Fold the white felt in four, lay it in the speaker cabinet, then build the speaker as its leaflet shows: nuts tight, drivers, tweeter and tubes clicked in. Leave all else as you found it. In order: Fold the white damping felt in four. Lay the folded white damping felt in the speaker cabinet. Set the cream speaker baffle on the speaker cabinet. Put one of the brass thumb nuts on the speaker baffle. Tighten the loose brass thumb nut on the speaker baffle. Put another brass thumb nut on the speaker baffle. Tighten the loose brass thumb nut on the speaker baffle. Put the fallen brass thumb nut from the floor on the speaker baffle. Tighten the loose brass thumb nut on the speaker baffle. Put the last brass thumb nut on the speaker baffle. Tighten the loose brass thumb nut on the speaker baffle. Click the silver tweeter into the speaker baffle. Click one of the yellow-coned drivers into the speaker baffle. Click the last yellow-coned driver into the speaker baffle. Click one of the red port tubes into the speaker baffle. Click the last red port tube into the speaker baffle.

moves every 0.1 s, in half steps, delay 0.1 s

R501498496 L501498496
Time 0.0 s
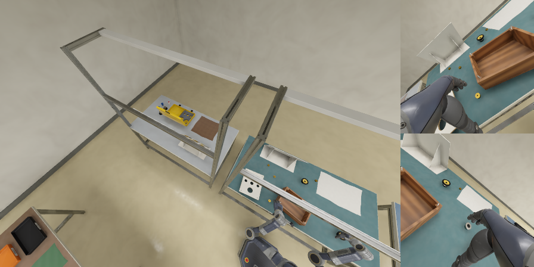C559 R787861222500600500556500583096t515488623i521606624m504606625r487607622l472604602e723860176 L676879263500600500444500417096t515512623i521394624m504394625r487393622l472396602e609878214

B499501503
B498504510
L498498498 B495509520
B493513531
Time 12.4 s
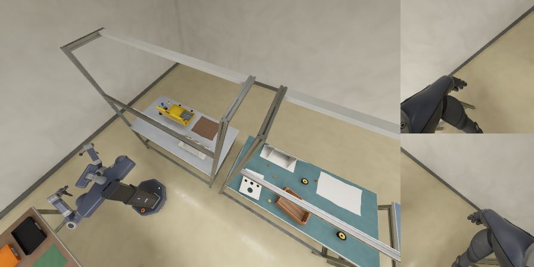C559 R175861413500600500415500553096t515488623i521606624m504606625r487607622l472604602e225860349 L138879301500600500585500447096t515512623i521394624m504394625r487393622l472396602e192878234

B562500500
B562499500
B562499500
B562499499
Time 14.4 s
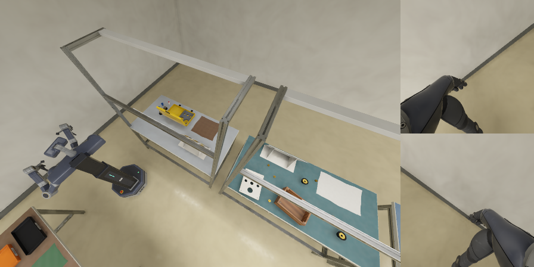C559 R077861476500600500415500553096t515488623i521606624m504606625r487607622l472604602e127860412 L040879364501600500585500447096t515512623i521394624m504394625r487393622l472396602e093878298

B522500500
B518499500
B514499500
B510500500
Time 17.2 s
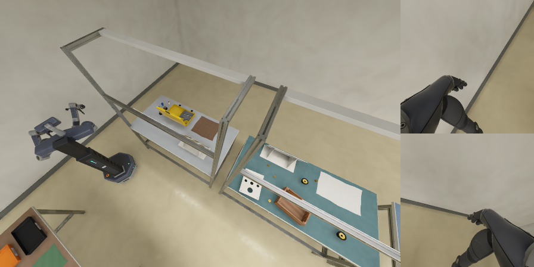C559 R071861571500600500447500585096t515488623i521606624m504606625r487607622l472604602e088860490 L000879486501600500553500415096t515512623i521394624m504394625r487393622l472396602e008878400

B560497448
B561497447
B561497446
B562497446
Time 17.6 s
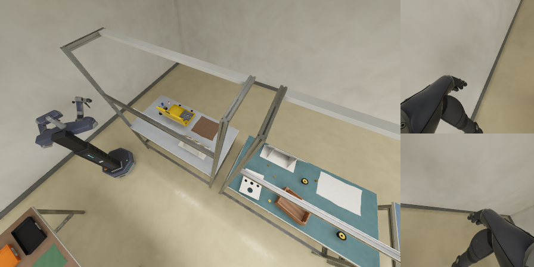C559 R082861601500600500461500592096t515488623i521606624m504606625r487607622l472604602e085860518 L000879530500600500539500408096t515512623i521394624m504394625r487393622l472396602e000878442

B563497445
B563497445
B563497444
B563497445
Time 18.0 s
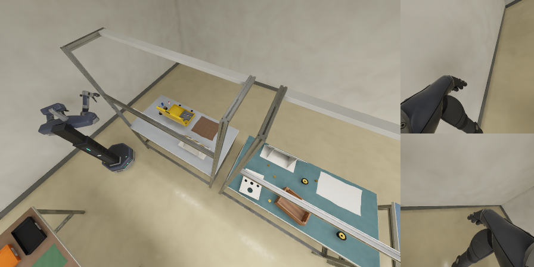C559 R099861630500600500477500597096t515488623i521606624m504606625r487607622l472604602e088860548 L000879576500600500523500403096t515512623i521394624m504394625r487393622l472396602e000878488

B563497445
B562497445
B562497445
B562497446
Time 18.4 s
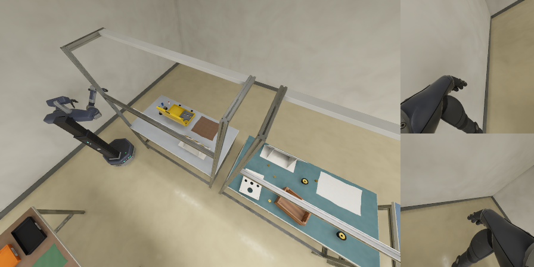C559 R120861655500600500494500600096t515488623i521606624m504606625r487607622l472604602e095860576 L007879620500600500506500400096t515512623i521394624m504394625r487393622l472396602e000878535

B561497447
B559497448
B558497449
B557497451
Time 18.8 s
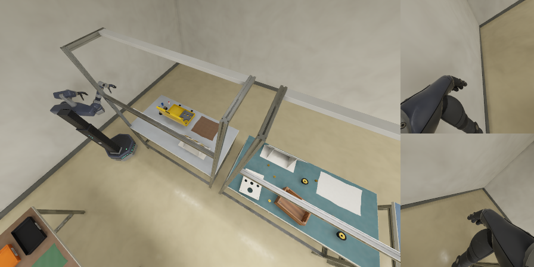C559 R144861677500600500510500599096t515488623i521606624m504606625r487607622l472604602e107860603 L026879660500600499490500401096t515512623i521394624m504394625r487393622l472396602e000878581

B555497452
B553498453
B551498455
B549498457
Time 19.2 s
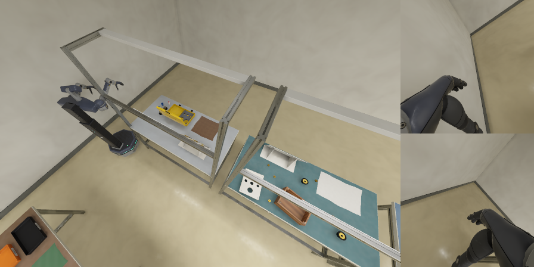C559 R168861692500600500525500597096t515488623i521606624m504606625r487607622l472604602e121860625 L050879693500600500475500403096t515512623i521394624m504394625r487393622l472396602e001878620

B547498459
B545498460
B543499462
B540499465
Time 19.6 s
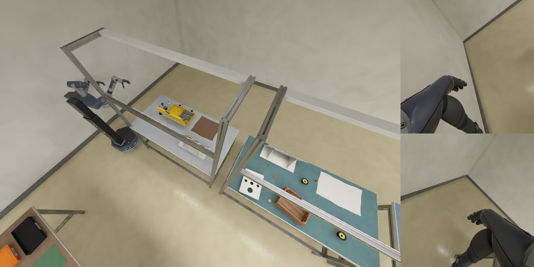C559 R191861703500600500537500593096t515488623i521606624m504606625r487607622l472604602e136860642 L073879718500600500463500407096t515512623i521394624m504394625r487393622l472396602e017878652

B537499468
B535499470
B532499472
B528499475
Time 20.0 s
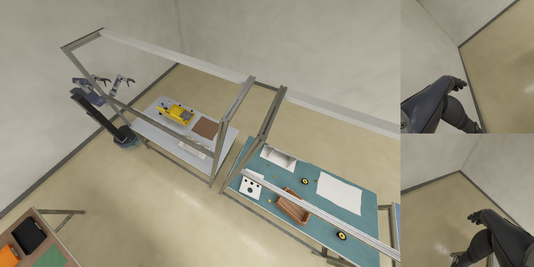C559 R209861709500600500545500589096t515488623i521606624m504606625r487607622l472604602e149860654 L093879736500600500455500411096t515512623i521394624m504394625r487393622l472396602e031878677

B525500478
B522500481
B519500483
B516500486
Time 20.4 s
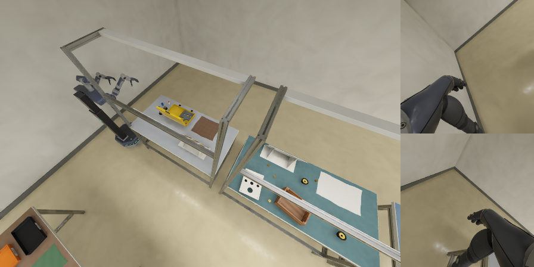C559 R221861712500600500551500586096t515488623i521606624m504606625r487607622l472604602e158860662 L108879746500600500449500414096t515512623i521394624m504394625r487393622l472396602e043878692

B513500489
B509499492
B506500495
hold
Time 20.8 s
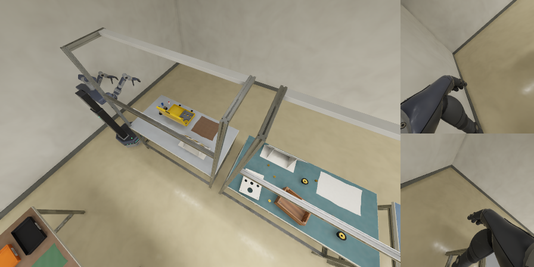C559 R227861713500600500554500584096t515488623i521606624m504606625r487607622l472604602e163860665 L115879751500600499446500416096t515512623i521394624m504394625r487393622l472396602e049878700

hold
hold
hold
hold
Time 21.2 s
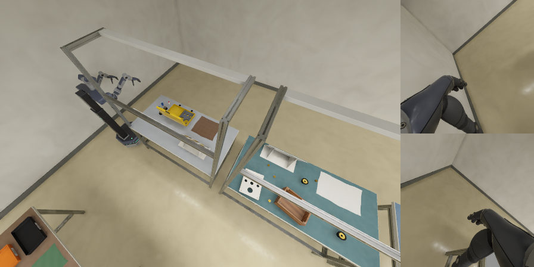C559 R227861713500600500554500584096t515488623i521606624m504606625r487607622l472604602e164860666 L115879751500600500446500416096t515512623i521394624m504394625r487393622l472396602e050878701

hold
B502500500
B506500500
B510501500
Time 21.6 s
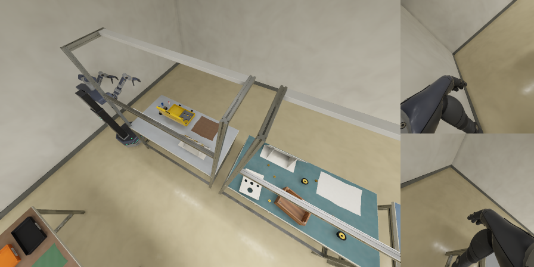C559 R228861713500600500554500584096t515488623i521606624m504606625r487607622l472604602e164860666 L116879752500600500446500416096t515512623i521394624m504394625r487393622l472396602e050878701

B515501500
B520501500
B524501500
B528502500
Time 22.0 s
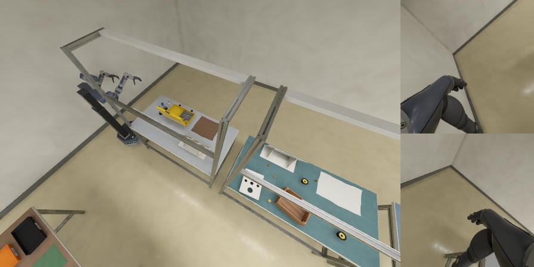C559 R231861720500600500554500584096t515488623i521606624m504606625r487607622l472604602e167860672 L119879758500600500446500416096t515512623i521394624m504394625r487393622l472396602e053878707

B532502500
B535502500
B539502501
B543503501
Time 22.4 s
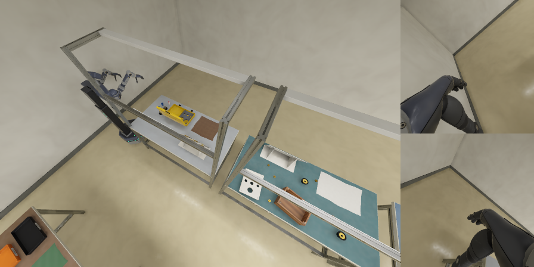C559 R238861732500600500554500584096t515488623i521606624m504606625r487607622l472604602e174860683 L126879771500600500446500416096t515512623i521394624m504394625r487393622l472396602e060878718

B546503500
B548503500
B551503500
B554503500
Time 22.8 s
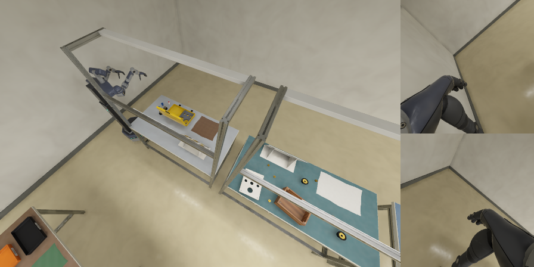C559 R248861751500600500554500584096t515488623i521606624m504606625r487607622l472604602e183860701 L136879789500600500446500416096t515512623i521394624m504394625r487393622l472396602e069878736

B556503500
B558504501
B560504501
B561504500
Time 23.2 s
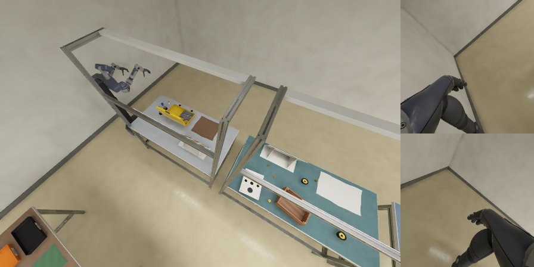C559 R260861773500600500554500584096t515488623i521606624m504606625r487607622l472604602e195860722 L148879810500600500446500416096t515512623i521394624m504394625r487393622l472396602e081878757

B561503500
B562503500
B562504501
B562504501
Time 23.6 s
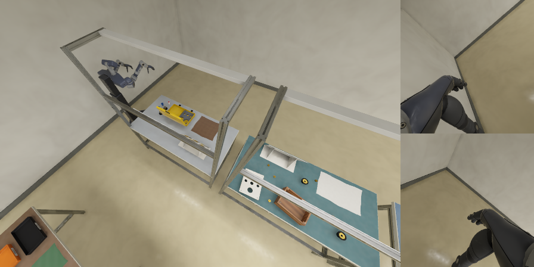C559 R273861796500600500554500584096t515488623i521606624m504606625r487607622l472604602e208860746 L161879834500600500446500416096t515512623i521394624m504394625r487393622l472396602e094878780

B562504500
B561504500
B560504500
B559503500
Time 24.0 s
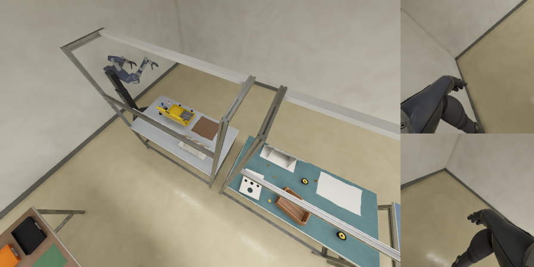C559 R286861820500600500553500585096t515488623i521606624m504606625r487607622l472604602e221860770 L174879858500600499447500416096t515512623i521394624m504394625r487393622l472396602e107878804

B557503500
B555503501
B553503501
B550503500
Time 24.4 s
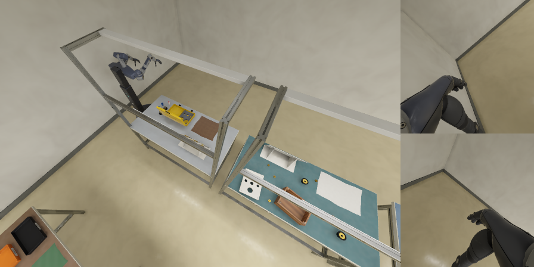C559 R298861842500600500553500585096t515488623i521606624m504606625r487607622l472604602e233860792 L186879879500600500447500415096t515512623i521394624m504394625r487393622l472396602e119878826

B547503500
B544503500
B541502500
B537502500
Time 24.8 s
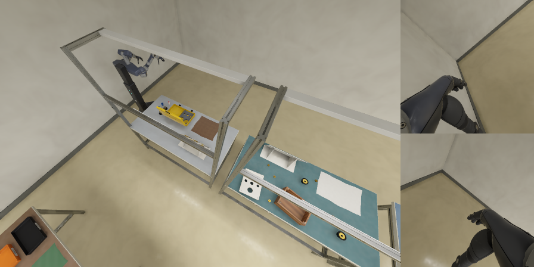C559 R308861860500600500553500585096t515488623i521606624m504606625r487607622l472604602e243860810 L196879897500600500447500415096t515512623i521394624m504394625r487393622l472396602e129878844

B533502501
B529502500
B526502500
R499498496 B522502500
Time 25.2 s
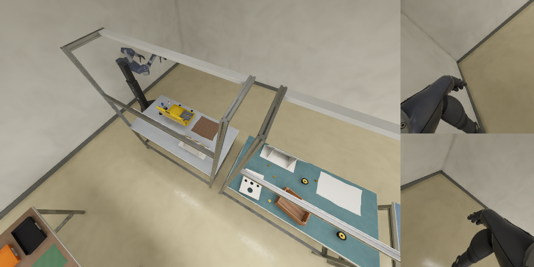C559 R315861872500600500553500585096t515488623i521606624m504606625r487607622l472604602e251860823 L202879910500600500447500415096t515512623i521394624m504394625r487393622l472396602e136878857

B517501500
B512500500
B508500500
hold
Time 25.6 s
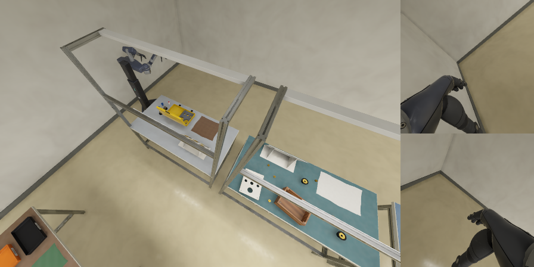C559 R318861878500600500553500585096t515488623i521606624m504606625r487607622l472604602e254860830 L206879916500600499447500415096t515512623i521394624m504394625r487393622l472396602e140878864

B502500499
B504500497
B507500494
B511500491
